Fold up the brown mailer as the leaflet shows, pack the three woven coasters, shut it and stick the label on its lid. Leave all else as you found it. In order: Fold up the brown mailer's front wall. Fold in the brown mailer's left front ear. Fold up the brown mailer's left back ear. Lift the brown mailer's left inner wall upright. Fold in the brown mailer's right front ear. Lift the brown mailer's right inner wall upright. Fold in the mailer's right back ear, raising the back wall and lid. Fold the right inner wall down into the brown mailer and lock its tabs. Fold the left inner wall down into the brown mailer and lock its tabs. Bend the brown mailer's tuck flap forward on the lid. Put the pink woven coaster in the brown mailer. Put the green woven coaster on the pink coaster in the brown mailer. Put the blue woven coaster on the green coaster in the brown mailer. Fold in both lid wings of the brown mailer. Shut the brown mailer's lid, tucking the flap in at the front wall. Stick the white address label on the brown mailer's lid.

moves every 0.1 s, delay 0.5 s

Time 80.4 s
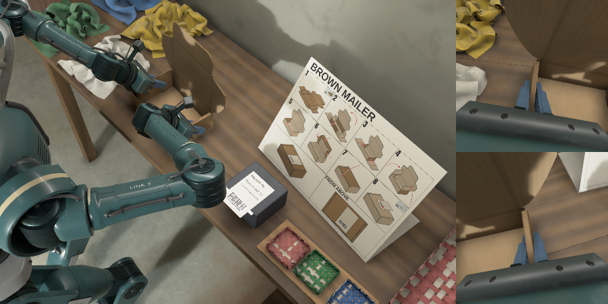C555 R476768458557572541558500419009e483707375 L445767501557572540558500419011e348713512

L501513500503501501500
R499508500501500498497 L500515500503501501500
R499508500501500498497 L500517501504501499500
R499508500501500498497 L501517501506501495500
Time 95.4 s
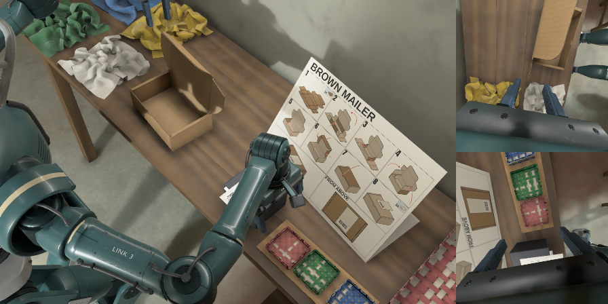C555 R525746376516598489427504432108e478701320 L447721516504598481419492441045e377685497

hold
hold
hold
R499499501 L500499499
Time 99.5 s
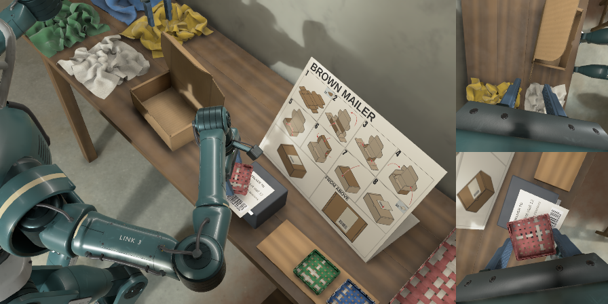C555 R496747406520598501481505402079e483701331 L447721516504598481419492442045e380686495

R469501547500483499500e497496550
R474504549499485499500
R476504550498486498500
R477505550498486498500
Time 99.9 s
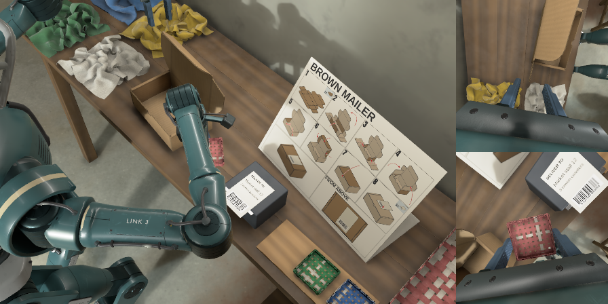C555 R480746424519598508510506401079e486700347 L448721516504598481419492442045e380685495

R477505550498487498500
R478507549498487499500
R482518543499489499500
R487531533500491499500
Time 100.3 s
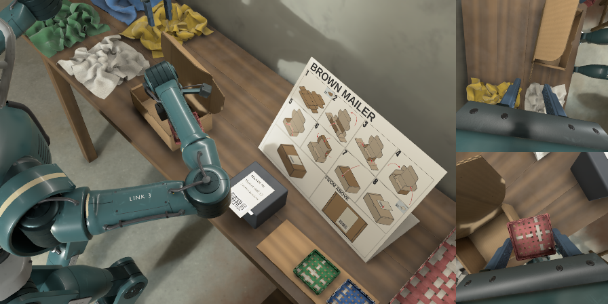C555 R466747444517598512535506406079e485699368 L448721516504598481419492442045e380685495

R495545519500495499500
R501549508
R502539501
R501523500500500500517
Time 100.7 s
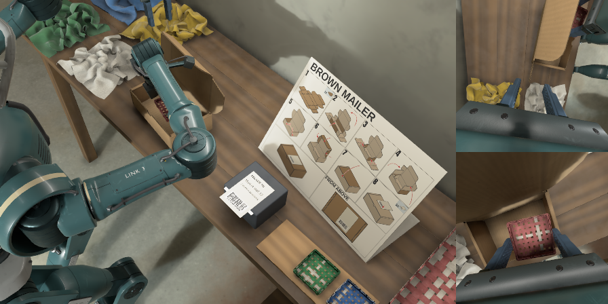C555 R457749465517598512552501415079e477699391 L448721516504598481419492442045e379685495

R500509500
hold
hold
R501500499
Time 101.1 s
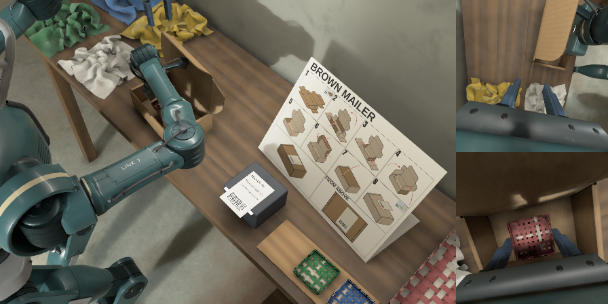C555 R453766475517598512559500419079e471708399 L448721516504598481419492442045e379685495

hold
hold
hold
R498478499
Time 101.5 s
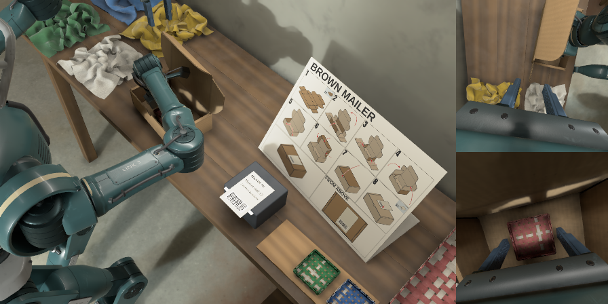C555 R454772475517598512559500419096e471710399 L448721516504598481419492442045e379685495

R496455497
R497445494501501500500
R500450488501503500512
R509465474501507501500
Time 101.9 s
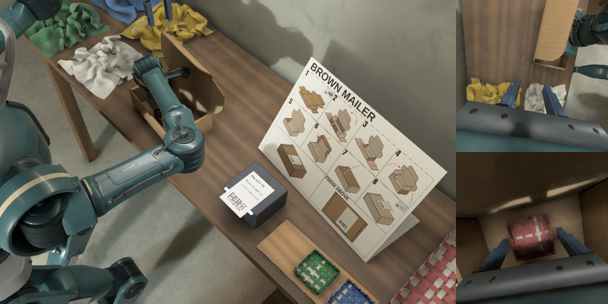C555 R454772475517598512559500419096e471710399 L448721516504598481419492442045e379685495

R518481460501511502500
R524493452502513502500
R524497451502513502500
R524498451502513502500
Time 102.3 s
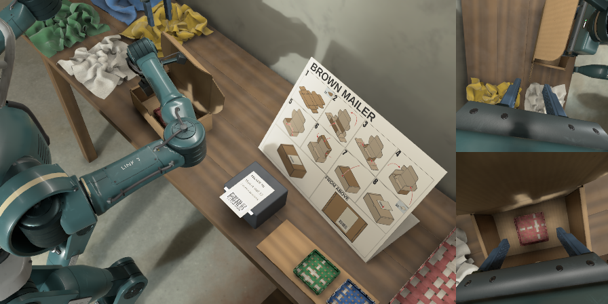C555 R453754473517598513558501419096e472703398 L447721516504598481419492442045e379685495

R525499451502513502500
R527499452501514502500
R529500453500514502500
R533501456500515501500
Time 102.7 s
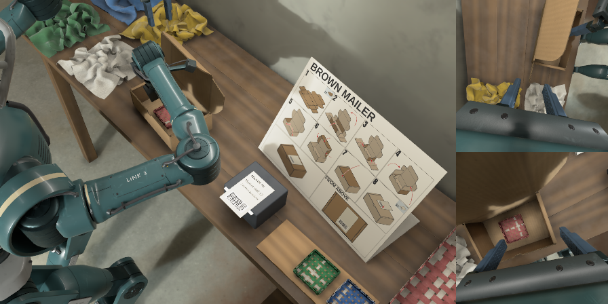C555 R460746456517598513545504411108e480698384 L448721516504598481419492442045e379685495

R536502458499515500500
R538502459498516500500
R539502459498516500500
R539502459498516500500
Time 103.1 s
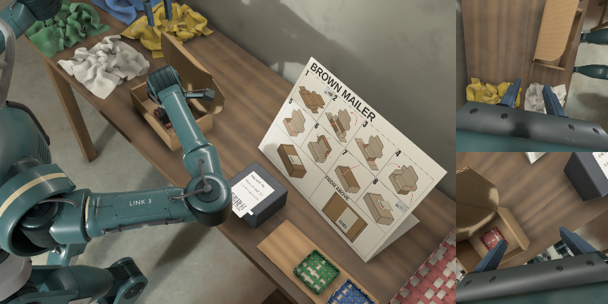C555 R471746435517598512527507404108e486700361 L448721516504598481419492442045e379685495

R538502460499515500500
R538502460499515500500e490499470
R539502460499516500500e491499475
R539502460498516500500e491500478
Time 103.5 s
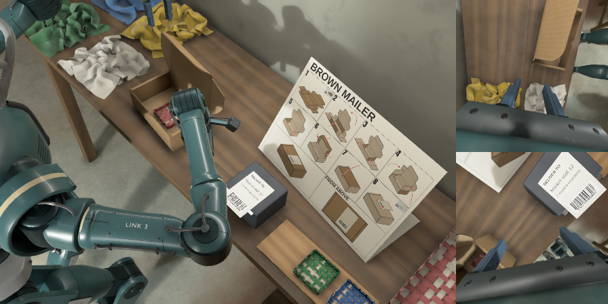C555 R486746417519598507504507400108e485701342 L448721516504598481419492442045e379685495

R538502459498516500500e491500480
R538502459498516499500
R537502459498516499500
R537502459499515500500
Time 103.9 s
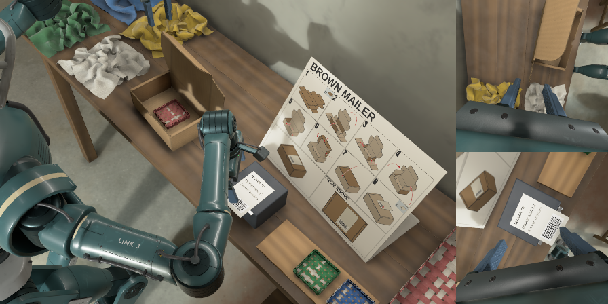C555 R502747400519598501482505402108e481702328 L448721516504598481419492442045e379685495

R538502460499515500500
R538502460498516500500
R537502460498516499500
R537502460499515499500
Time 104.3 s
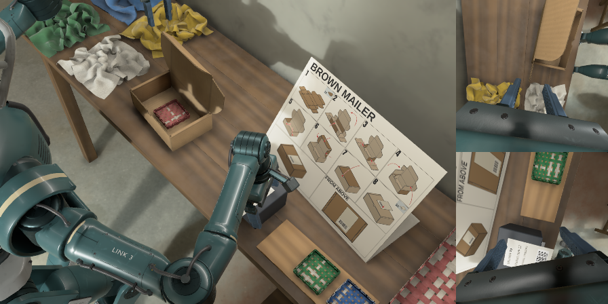C555 R518748383519598495459503409108e478702319 L448721516504598481419492442045e379685495

R535501463499514499500
R522501477499509500500
R508500492
hold
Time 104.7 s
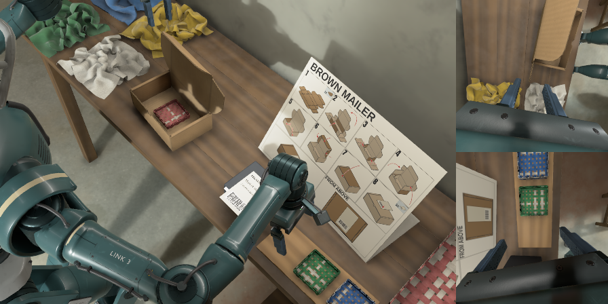C555 R534749366516598489439501421108e476702316 L448721516504598481419492442045e380685495

hold
hold
hold
R499514500500500500496
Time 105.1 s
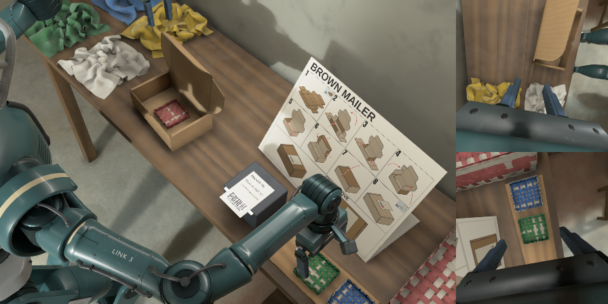C555 R546750353514598486427500432108e477702318 L448721516504598481419492442045e380685495

R498527500
R498534500
R499532500500500499494
R499532500e501502500
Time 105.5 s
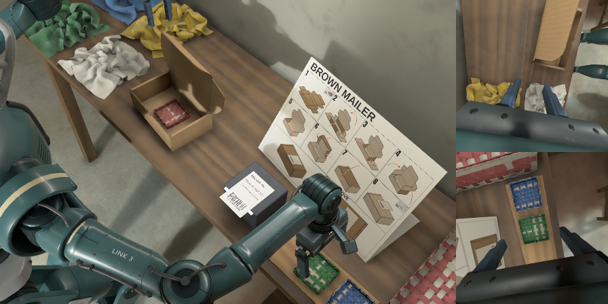C555 R546750353514598485427500432108e478702319 L448721516504598481419492442045e380685495

R499530499500500500494e501503502
R500518500
R500507500500500500494
R500500501
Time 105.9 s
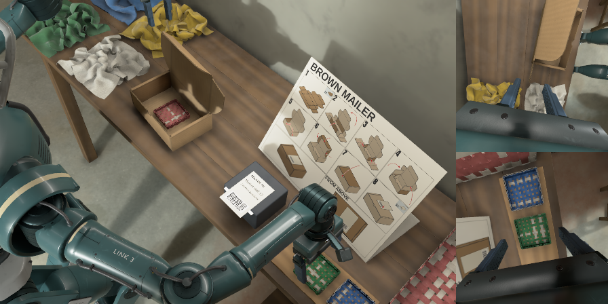C555 R545760353514598485427500432100e477705318 L448721516504598481419492442045e380685495

R499500500500500500494
hold
R500500500500500500495
hold
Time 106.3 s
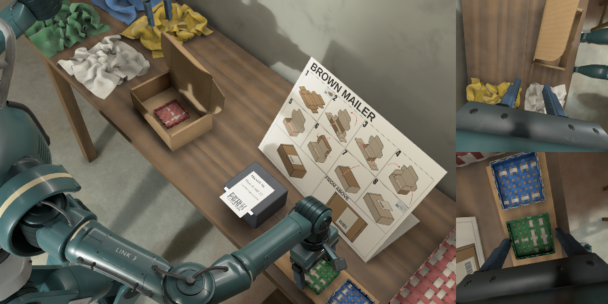C555 R545770353514598485427500432088e477706318 L448721516504598481419492442045e379685495

R500500500500500500494
hold
hold
hold
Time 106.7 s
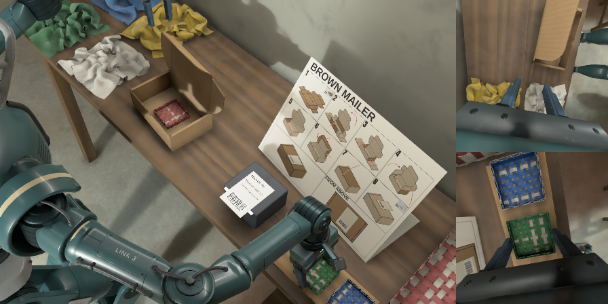C555 R545770353515598485427500432080e477706318 L448721516504598481419492442045e379685495

R500477500
R499456501
R494448507500497500500
R487457515500494500500
R477473526501490500500
R468488535501487500500
R463497540501485501500
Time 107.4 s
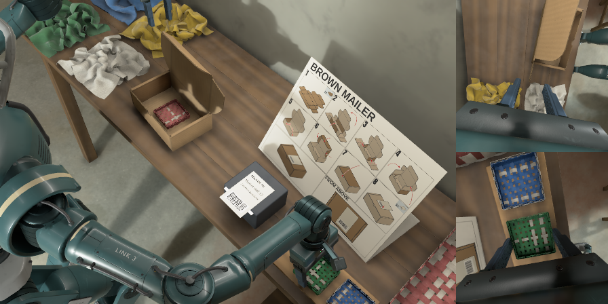C555 R545767353515598485427500432079e477706318 L448721516504598481419492442045e379685495

R463499541501485501500
R463499541502484501500
R463499541502484501500
R463499541501484500500e505497511
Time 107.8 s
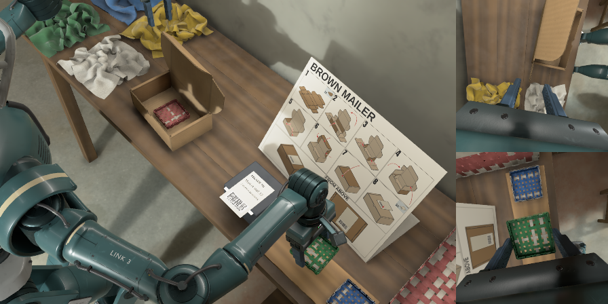C555 R540750359516598487433501426079e476702316 L448721516504598481419492442045e380685495

R463498540501485500500e506496514
R462498541502485500500e508498517
R463498541502485501500e509500521
R463498541501484501500e510499525
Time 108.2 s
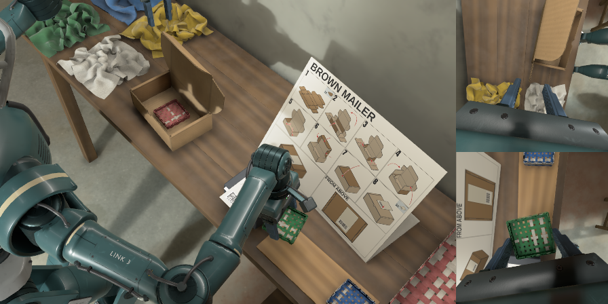C555 R524748376519598492451502413079e477702317 L448721516504598481419492442045e380685495

R463498540501484500500e509496526
R462498540501484500500
R462498540502485500500
R462498540502485500500
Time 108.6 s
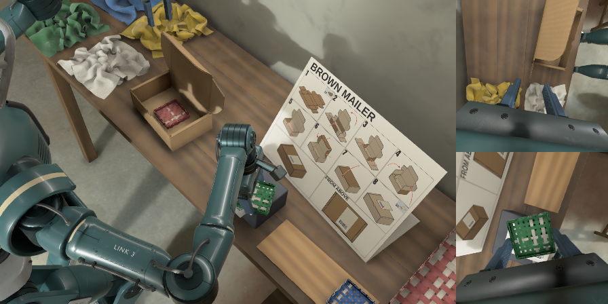C555 R508748393520598498472504404079e479702322 L447721516504598481419492442045e379685495

R462498540501484500500
R464498541501484500500
R465499543501485500500
R469501545500486500500
